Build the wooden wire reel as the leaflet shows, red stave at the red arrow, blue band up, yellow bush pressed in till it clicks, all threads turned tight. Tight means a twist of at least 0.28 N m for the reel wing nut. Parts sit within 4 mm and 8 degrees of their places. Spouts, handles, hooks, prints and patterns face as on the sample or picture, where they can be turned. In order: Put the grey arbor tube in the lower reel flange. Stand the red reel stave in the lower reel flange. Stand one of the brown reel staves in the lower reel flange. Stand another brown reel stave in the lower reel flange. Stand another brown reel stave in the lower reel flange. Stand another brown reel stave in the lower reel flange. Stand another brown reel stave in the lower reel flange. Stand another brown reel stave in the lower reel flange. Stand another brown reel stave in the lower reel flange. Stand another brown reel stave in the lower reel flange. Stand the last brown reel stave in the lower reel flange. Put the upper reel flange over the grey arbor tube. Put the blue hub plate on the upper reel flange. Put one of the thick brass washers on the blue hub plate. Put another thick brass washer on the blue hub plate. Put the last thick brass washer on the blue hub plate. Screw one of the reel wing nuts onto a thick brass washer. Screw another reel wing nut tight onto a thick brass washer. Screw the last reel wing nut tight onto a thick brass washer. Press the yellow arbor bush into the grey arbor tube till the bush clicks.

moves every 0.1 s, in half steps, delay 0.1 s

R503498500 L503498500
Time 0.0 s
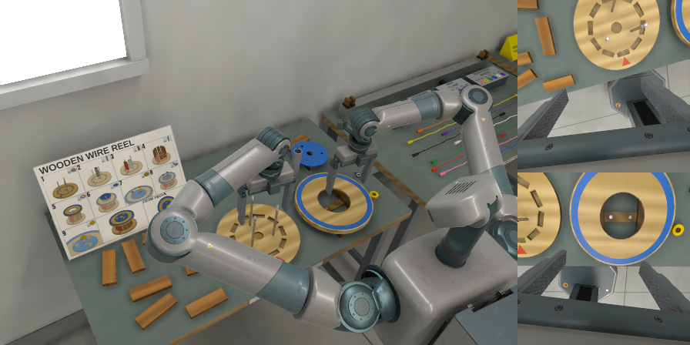C543 R599763511500600500591500542128e682685527 L526744459500600500591500542128e473688394

B502503501
B509510504
B518519508
L493502500 B526529511
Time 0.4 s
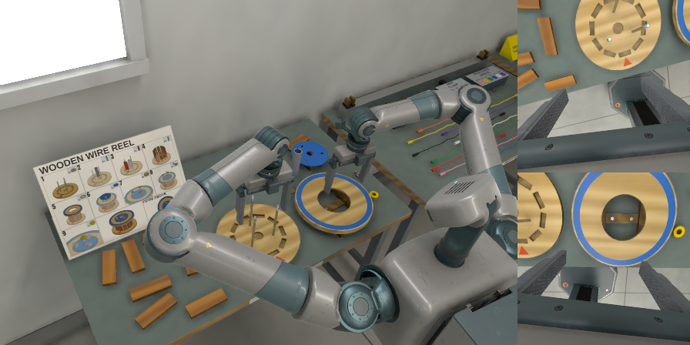C543 R596762512500600500591500543128e679685527 L524743459499600500591501542128e471688394

R490502500 B533538514
B538544517
B541547519
B543549519
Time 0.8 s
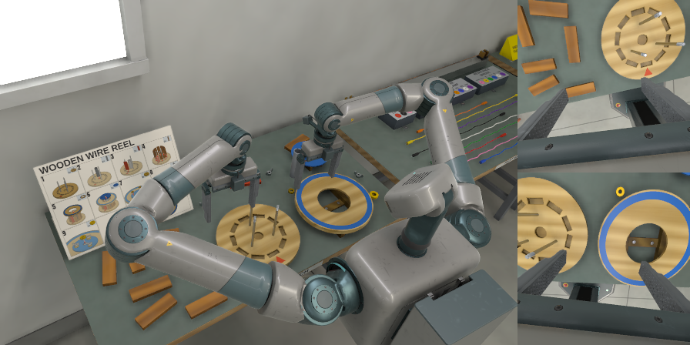C543 R568763516500600500589500547128e654685535 L498744460500600500589500546128e452689393

B543549519
B540546518
B535541516
B530534514
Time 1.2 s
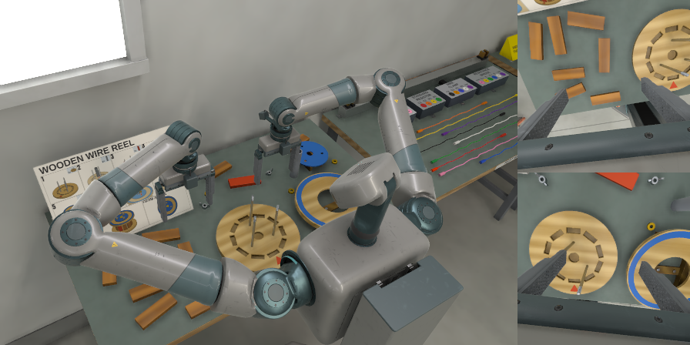C543 R535763519501600500586500551128e620685543 L468744460500600500586500551128e426688390

B523526511
B515517507
hold
hold
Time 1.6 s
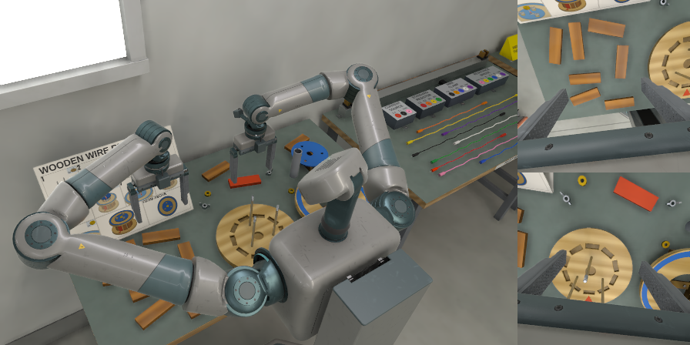C543 R518763520501600500584499554128e600685547 L454744459500600500584500554128e411688387

hold
hold
hold
hold
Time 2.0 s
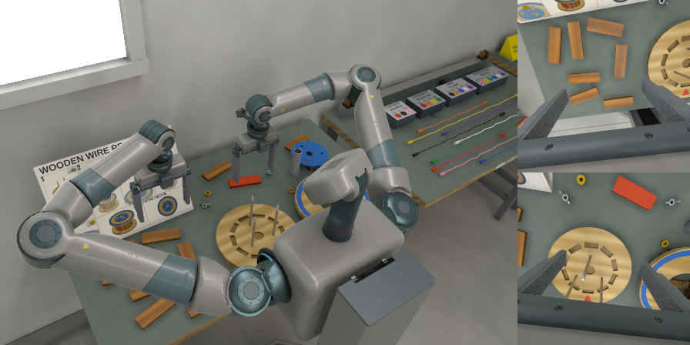C543 R520762520500600500584500554128e600685547 L456743459500600500585500553128e411688387

hold
hold
hold
hold
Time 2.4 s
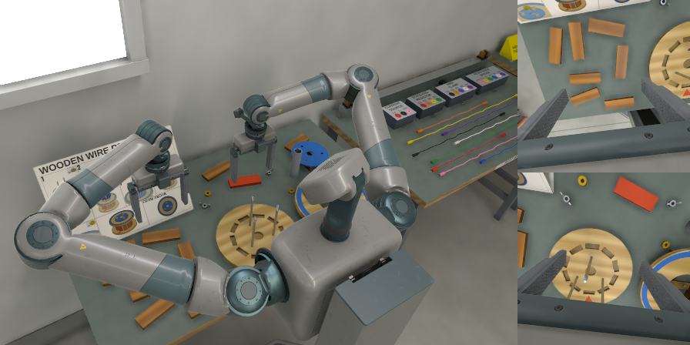C543 R519763520500600500584500554128e599685547 L455744459500600500584500553128e410688387

hold
hold
R510500507
R520500519500498500500
R543504543
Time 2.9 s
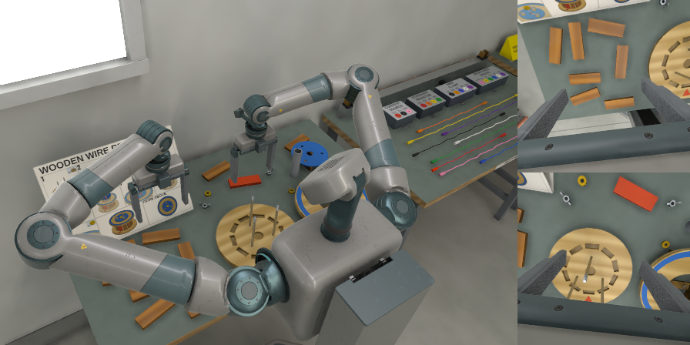C543 R519763520500600500584500554128e600685547 L455744459500600500585500553128e410688387

R561506566500496500500
R583510591500494500500e596530514
R597512608500492500500e611532510
R605512619500492500500e616536506
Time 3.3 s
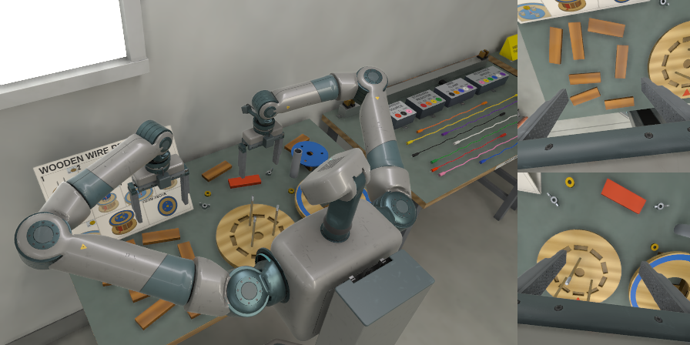C543 R527764529500600500583500555128e610688549 L455744459500600500585500553128e410688387

R610514622500492500460e615538501
R610514622502492501460e608538496
R611514623503492500460e599536492
R610514622503492500462e589534489
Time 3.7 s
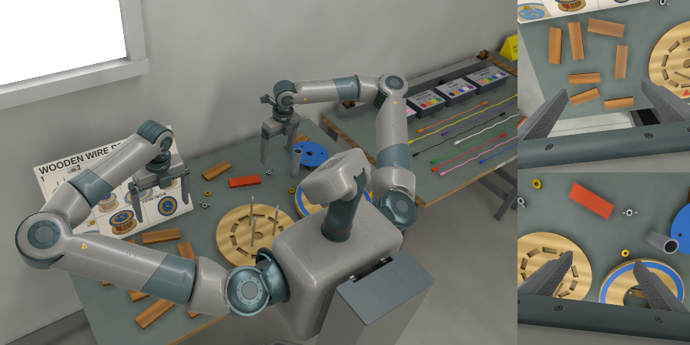C543 R543766549500600499581501559092e629694549 L455744459500600500585500553128e410688387

R606516620501492498500
R592530602501492498500
R574544579
R547550548
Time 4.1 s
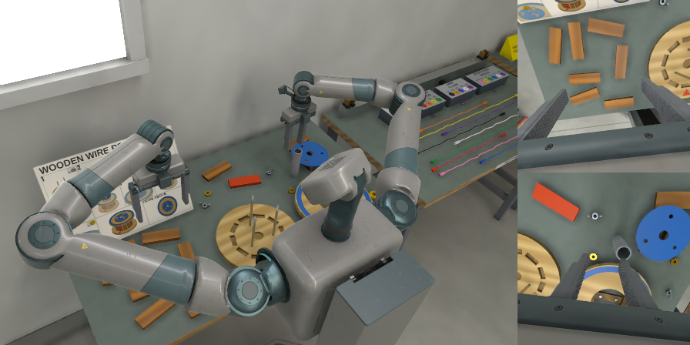C543 R560769568500600499578501563054e643699548 L455744459500600500585500553128e410689387

R523544523
R507528507
hold
hold
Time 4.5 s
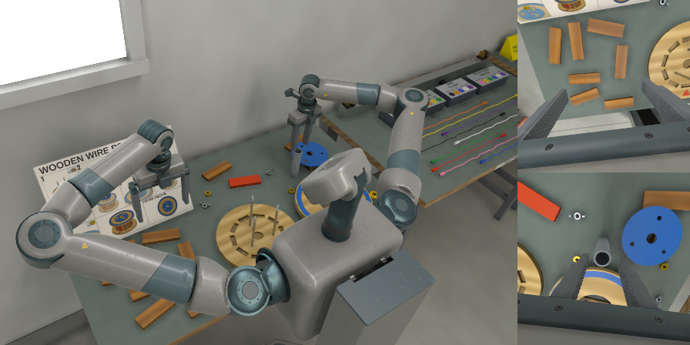C543 R565776575500600500577500564054e646704548 L455744459500600500585500553128e410688387

hold
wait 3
R501496496
hold
hold
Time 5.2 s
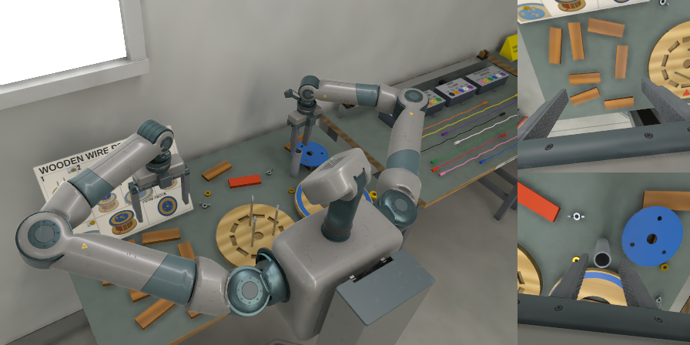C543 R565777575500600500577500564054e646704548 L455744459500600500585500553128e410688387

hold
hold
R501514496
R502528494499498502500
R502546494
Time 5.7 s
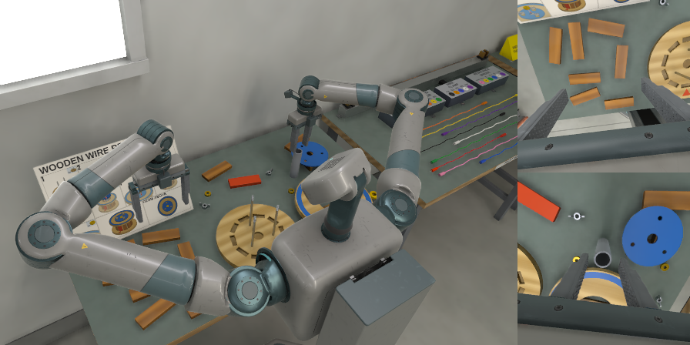C543 R565778575500600500577500564054e646704548 L455744459500600500585500553128e411688387

R501552496e494518505
R500552497
R500546497
R501530498
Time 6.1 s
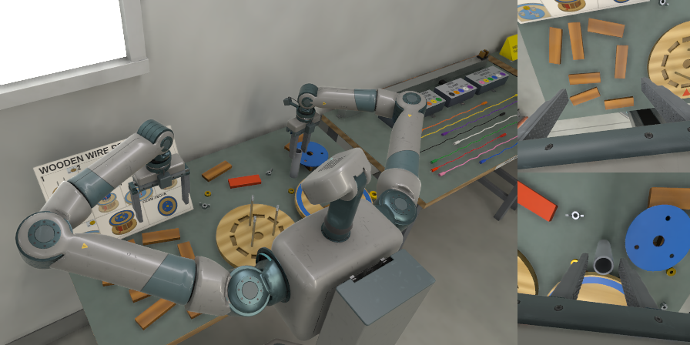C543 R565786574500600499577500564054e646707548 L455744459500600500585500553128e410688387

hold
hold
R502500497500500500467
hold
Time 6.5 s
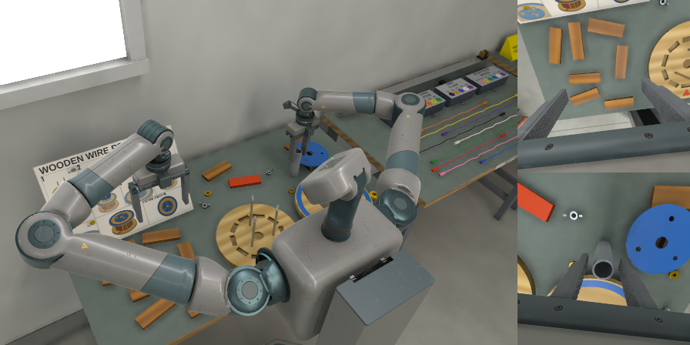C543 R565789574500600500576500564054e646709549 L455744459500600500585500553128e410688387

hold
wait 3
R501486498
R499472494
R491452479
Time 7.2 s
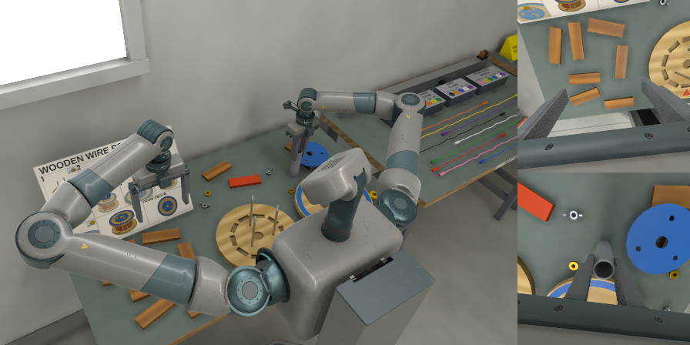C543 R565789574500600500576500564032e646709549 L455744459500600500585500553128e410688387

R480442456
R462448419
R448464387e467470506
R438478363e451474510
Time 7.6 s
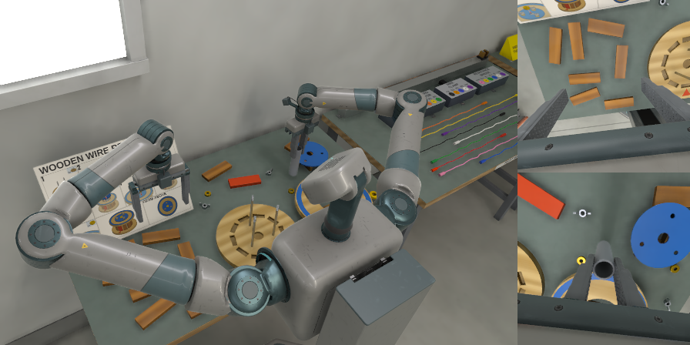C543 R563781569500600500577500564032e646705548 L455744459500600500585500553128e410688387

R435484353e440474512
R433486349e427472512
R434488348e413470512
R434488348e404468510
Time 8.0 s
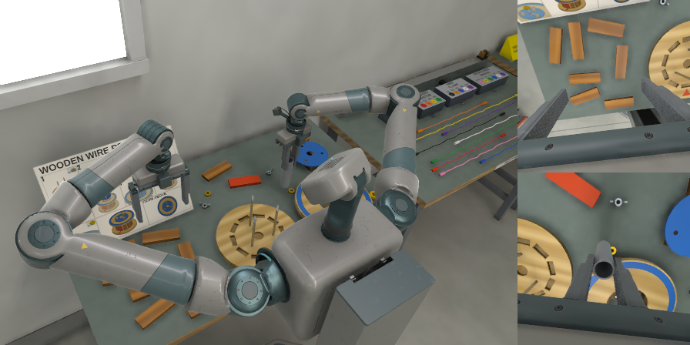C543 R553778547500600500576500564032e637701550 L455744459500600500585500553128e410688387

R434488348e391470508
R433488349e377470503
R433488349e369466498
R433488349
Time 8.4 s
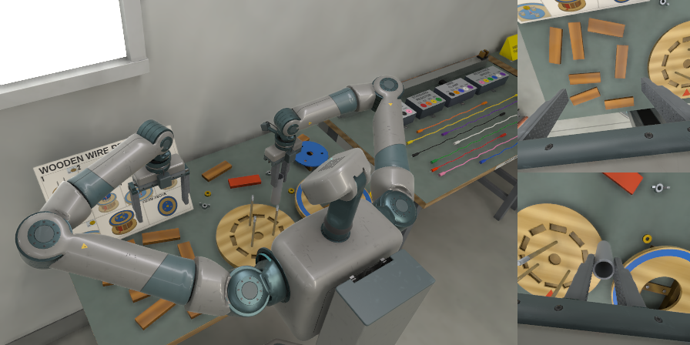C543 R542777523500600501576500564032e621695551 L455744459500600500585500553128e410688387

R435490353
R444508372
R457528398
R474540437e425514491
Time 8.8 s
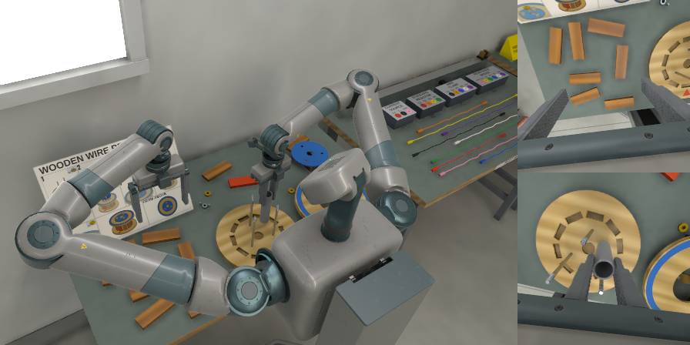C543 R532776500500600500576500564032e599690548 L455744459500600500585500553128e411688387

R489540467e458520497
hold
R502514497
hold
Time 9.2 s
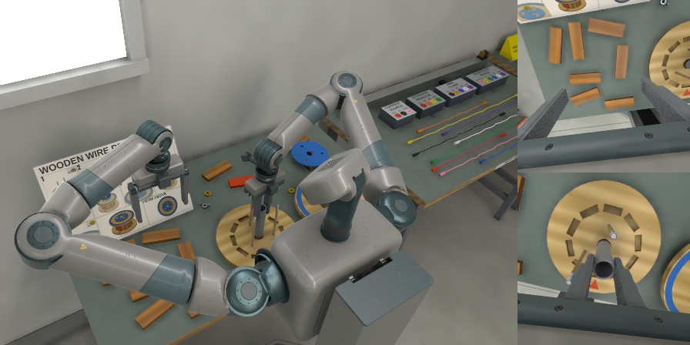C543 R528782492500600500577500564032e589692547 L455744459500600500585500553128e411688387

hold
hold
hold
hold
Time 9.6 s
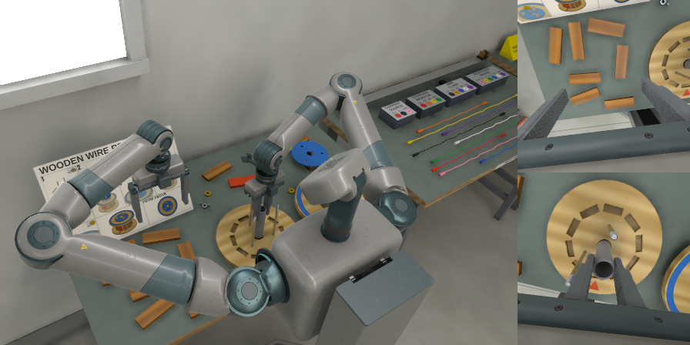C543 R528783492500600500576500564032e589693547 L455744459500600500585500553128e411689387

hold
R504498501
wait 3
R504502501
R504506501
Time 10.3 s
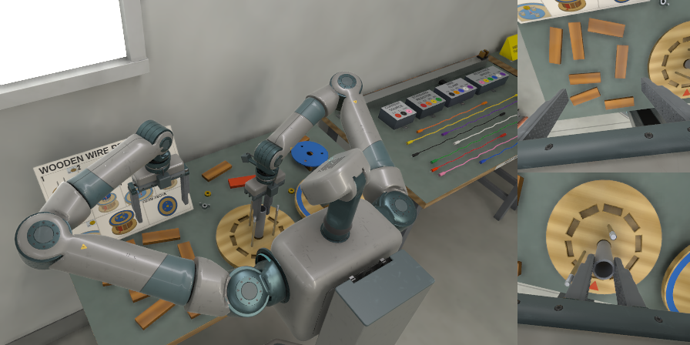C543 R528783492500600500576500564032e589693547 L455744459500600500585500553128e411689387

R503510500
R503510500
R503512500
R503512500
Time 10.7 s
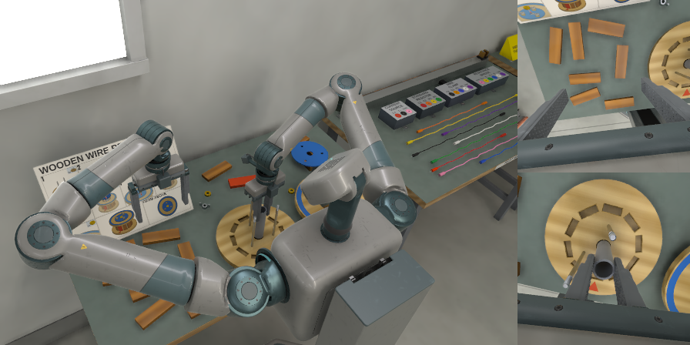C543 R529784492500600500577500564032e589694548 L455744459500600500585500553128e411689387

R504514498
R504512498
hold
R503504500
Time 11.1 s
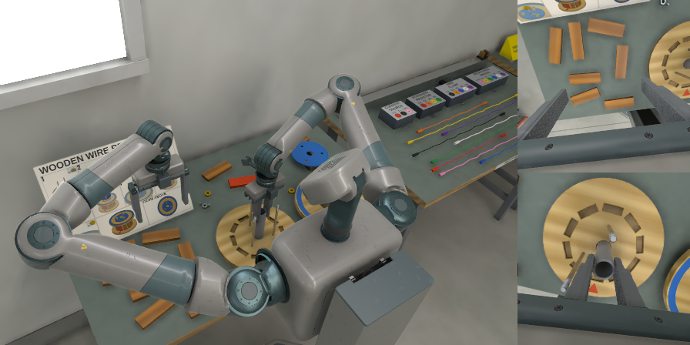C543 R529786492500600500576501564032e588696548 L455744459500600500585500553128e411689387

hold
hold
hold
R503498500500498500510
R503498500500498500509
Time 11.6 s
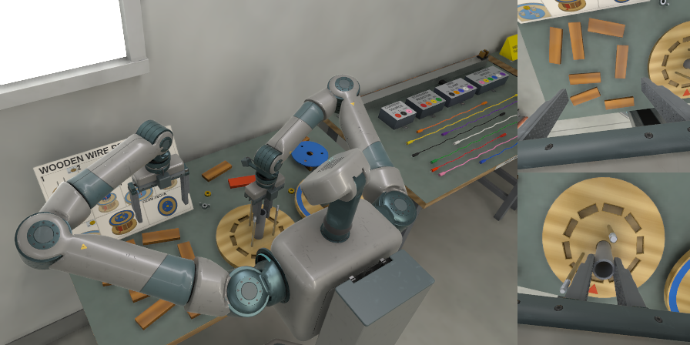C543 R529787492500600500576500564032e588696548 L455744459500600500585500553128e411689387

hold
hold
R501492498
R501480498
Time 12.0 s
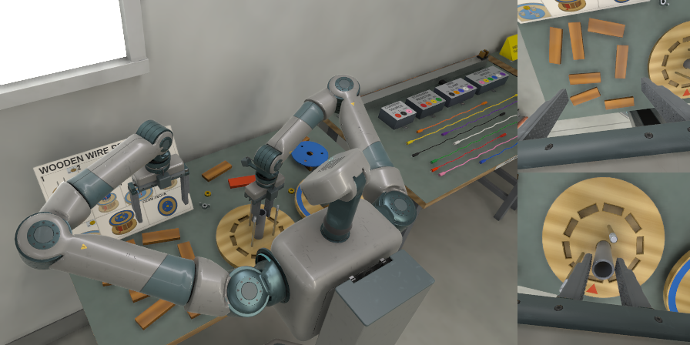C543 R529787492500600499576500565041e588696548 L455744459500600500585500553128e411689387

R503452500500502500500
R503418502
R499392522500518500500e539432486
R493382554500542500500e555430485
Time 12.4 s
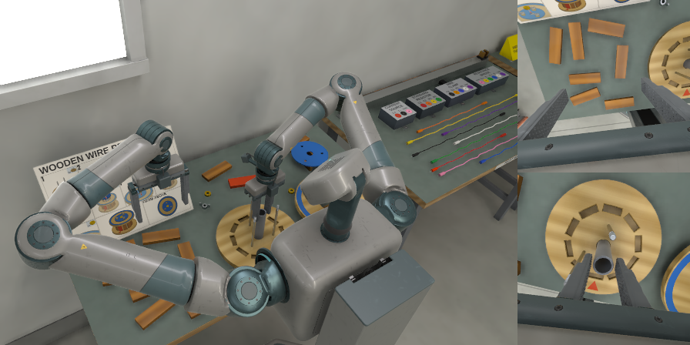C543 R528781492500600500576500565041e590692547 L455744459500600500585500553128e411689387

R486400593500570500500e564444489
R480438628500596500500e561472497
R477480650500614500500e548496505
R475512659500622500500e533514509
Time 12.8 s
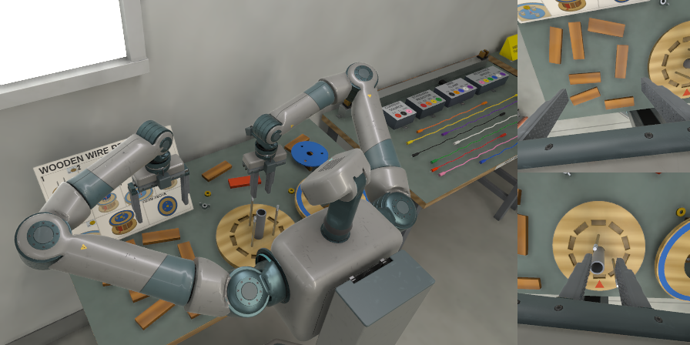C543 R526765504500600500593500538041e599683546 L455744459500600500585500553128e410689387

R476536657501626498521e516524512
R478554651503626500500e501534513
R477570646503626500500e491536513
R478584641503626500500
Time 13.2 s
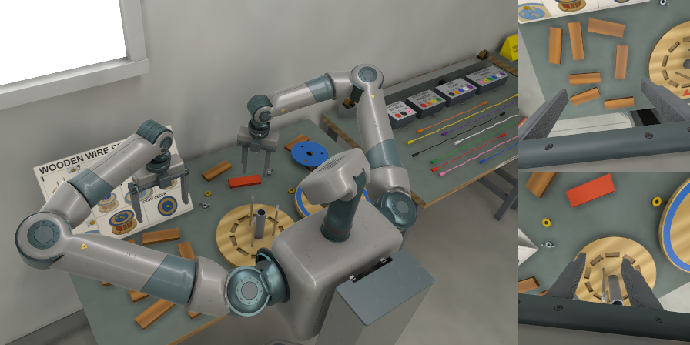C543 R521768529501600499596499471062e603685547 L455744459500600500585500553128e410688387

R480600635503622500500
R481618624503614500500
R485630600504594501500
R489634571504568501500
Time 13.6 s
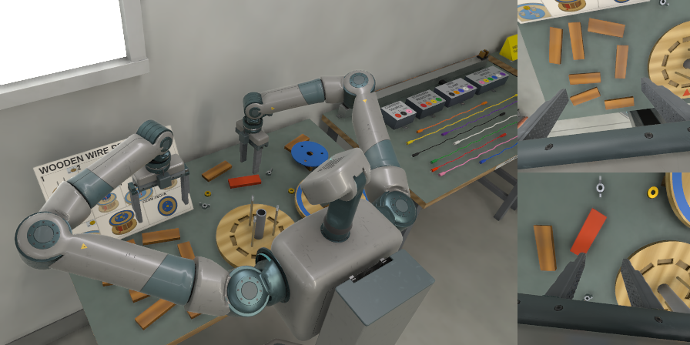C543 R517783551501600498556498417062e600693550 L455744459500600500585500553128e410688387

R495618541504540501500e469566510
R497592518
R499558504502508501500
R502530501
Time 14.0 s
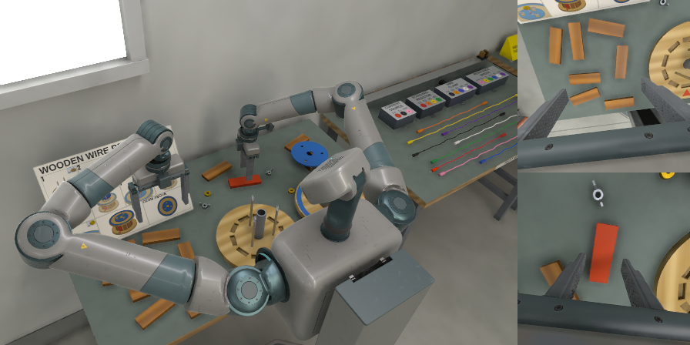C543 R516802560501600499528499404062e595704551 L455744459500600500585500553128e410688387

hold
hold
R502500497
hold
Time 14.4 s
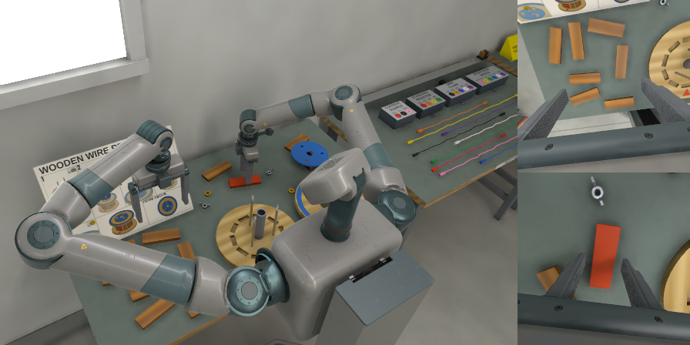C543 R516806561500600500527500404062e594706552 L455744459500600500585500553128e411688387

R502500497
R500514497
R500528497
R500540497502498501500
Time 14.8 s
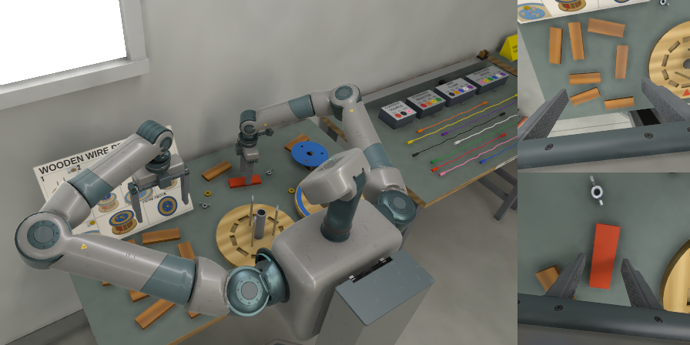C543 R516807560500600500527500404062e594706552 L455744459500600500585500553128e410688387

R500542497
R501530498
hold
hold
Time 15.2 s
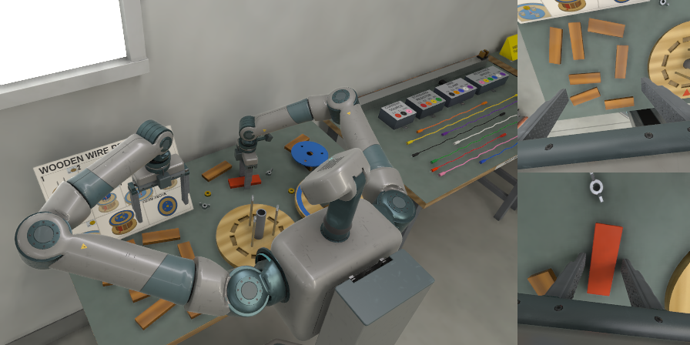C543 R515813560500600500528500404062e593710552 L455744459500600500585500553128e411688387

R501500498500500500467
hold
hold
hold
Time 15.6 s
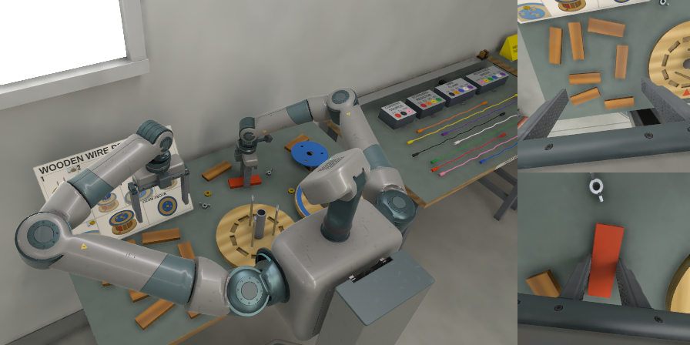C543 R515814560500600500528500404041e593711552 L455744459500600500585500553128e411688387

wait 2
R503488500 L510498510502502497500
R502472497499500502500 L521500525503504492500
R498446486497500508500 L539502555506508485500
R489422470496500517500 L559502583509512477500
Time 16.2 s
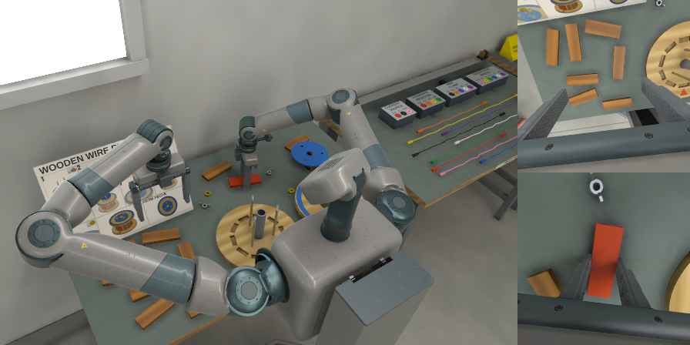C543 R515812560500600500528500404041e593710552 L456744461502600501585497552128e411689388

R476408441490500535500e566464503 L579504613513518468500
R465404411484500550500 L594504633516520460460
R456400390480498562500 L602504643520522458460e512532607
R454398382480498567500 L604504647520522458460e516538609
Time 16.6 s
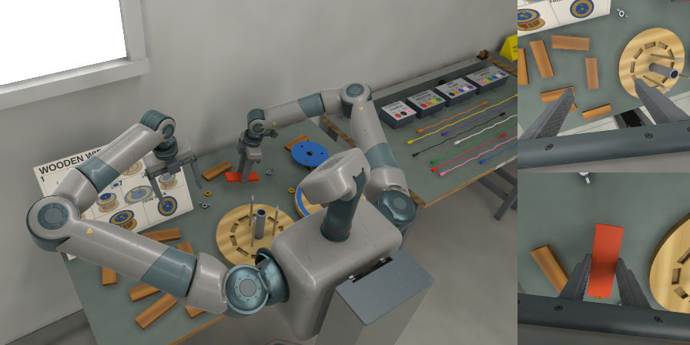C543 R511798550481598495528500404041e602704553 L468745479520598506588479543092e411691400

R451394379480498569500 L598502638521520461460e517542603
R450392376479498571500 L587502623520518465468e519544594
R450392376479498571500 L566500594517514473500e515540569
R454394379477498570500 L545500564512510479500e511532550
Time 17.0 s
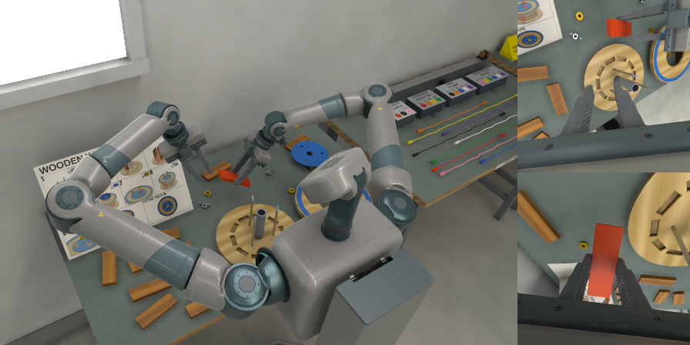C543 R503782532447583485529501404041e619705553 L482746501541590512585457530035e414696417

R460400388479498564500 L524498535
R465412401482498556500
R474432423486498544500
R483452444491498530500
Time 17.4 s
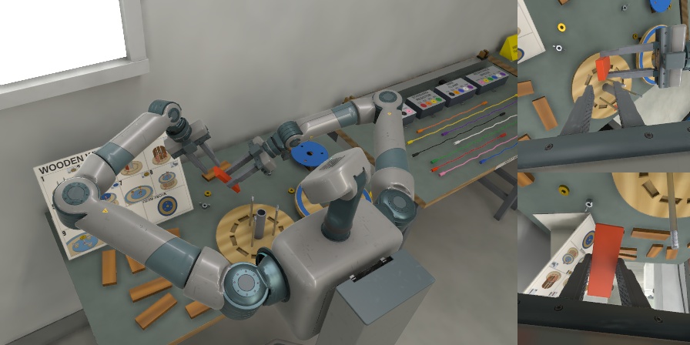C543 R497767515423559477529500404041e629710553 L487746507548587514583450526035e415700423

R492472467
L501498498
R500494493498500503500
R501498496499500502500
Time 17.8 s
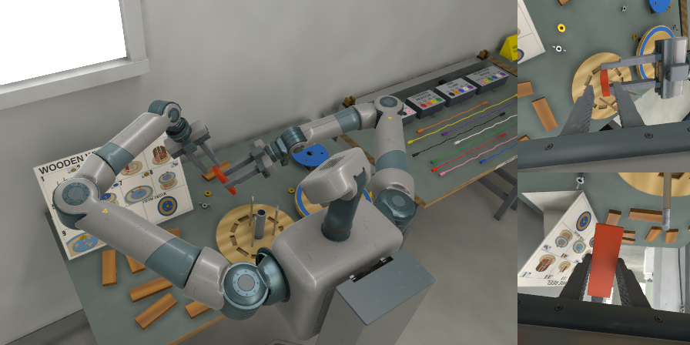C543 R495763510418551475530500404041e631716553 L487746507548587515583450526035e415700423

hold
hold
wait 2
R499498494 L502498497
hold
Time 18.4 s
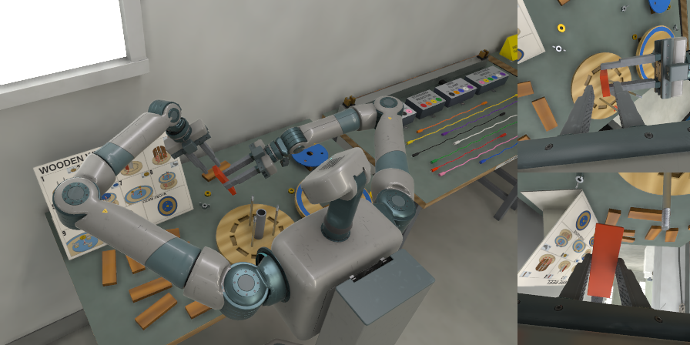C543 R495763510417550474530500404041e631716553 L487746507548587515583450526035e415700423

hold
L501496496
hold
hold
hold
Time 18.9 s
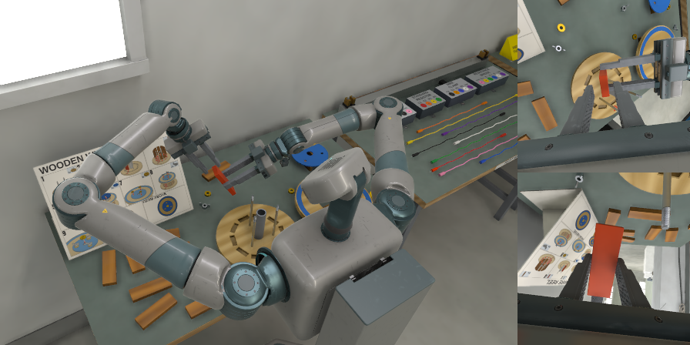C543 R495763509417550474530500404041e631716553 L487745507548587515583450526035e415700423

L507508500
L513518502
L522532503
L527542504
L527542504
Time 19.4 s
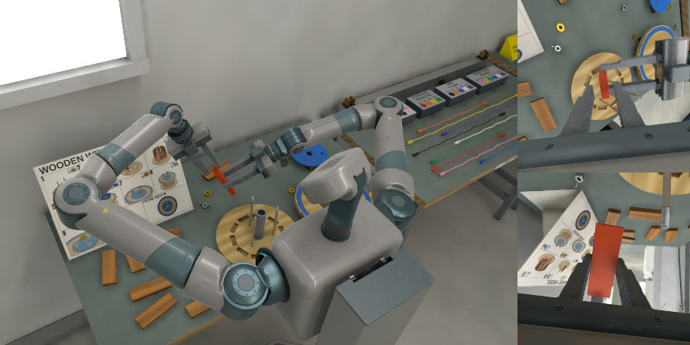C543 R495763509417550474530500404041e631716553 L488748508548587515583450526035e415701424

L522534503
L515520503
L507510500
hold
